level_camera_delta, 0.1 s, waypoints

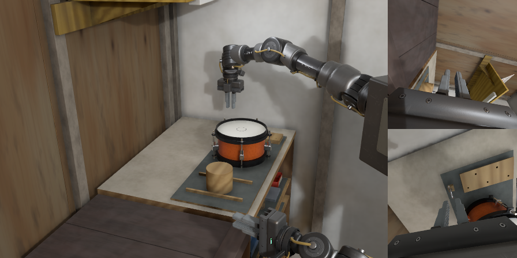R 146 664 1824, 0 100 0, 89 -1 -46, 16. L 91 632 889, -78 2 63, -2 -100 1, 14. Camera 821, -1 39 92, 100 3 0

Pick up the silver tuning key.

R498540506500491501500 L501500500500500500500
